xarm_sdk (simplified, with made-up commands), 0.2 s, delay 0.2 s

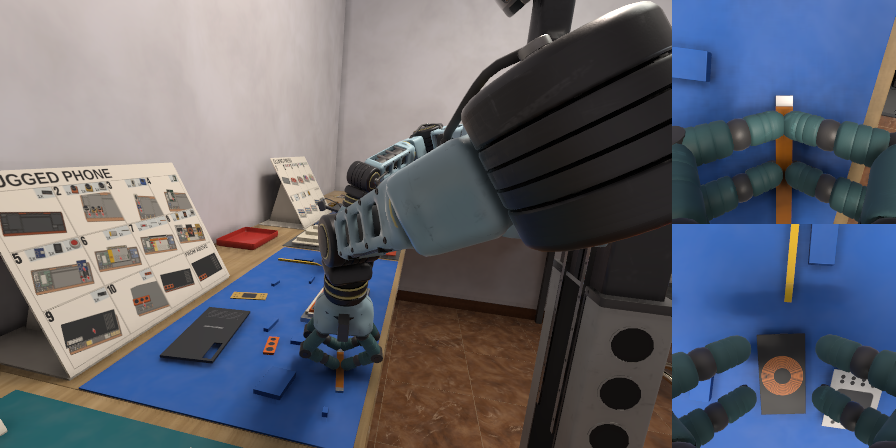R 427 -234 39, 26 3 -97, 11 -99 0, 35, tips 19 -26 110, 19 25 110, -19 26 110, -19 -26 110. L 323 201 1, 5 -28 -96, -98 -19 0, 0, tips 19 6 110, 19 -7 110, -19 -8 110, -19 9 110. Base. Camera 238 708 326, 20 -96 -21, -97 -21 6
right.set_servo_cartesian([426.7, -234.1, 38.9, 179.9, -15.2, 6.1])
right.set_gripper_position(267)
right.move_thumb(18.6, -25.8, 110.1)
right.move_index(18.6, 25.4, 110.3)
right.move_middle(-18.6, 25.6, 110.4)
right.move_ring(-18.6, -25.7, 110.4)
left.set_servo_cartesian([323.1, 201.1, 1.2, 179.8, -16.5, -79.1])
left.set_gripper_position(0)
left.move_thumb(18.6, 5.9, 110.3)
left.move_index(18.6, -6.6, 110.3)
left.move_middle(-18.6, -8.5, 110.3)
left.move_ring(-18.6, 8.8, 110.3)
base.move(0.0, 0.0, 0.0)

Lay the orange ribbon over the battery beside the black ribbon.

right.set_servo_cartesian([426.9, -234.0, 39.1, 179.9, -15.2, 6.1])
right.set_gripper_position(268)
right.move_thumb(18.6, -26.4, 110.1)
right.move_index(18.6, 26.3, 110.2)
right.move_middle(-18.6, 25.4, 110.2)
right.move_ring(-18.6, -26.0, 110.5)
left.set_servo_cartesian([322.4, 201.3, 25.2, 179.8, -16.7, -79.1])
left.move_thumb(18.6, -6.5, 97.3)
left.move_index(18.6, 11.5, 91.3)
left.move_middle(-18.6, 10.4, 90.6)
left.move_ring(-18.6, -10.3, 90.7)
base.move(0.0, -0.1, 0.0)
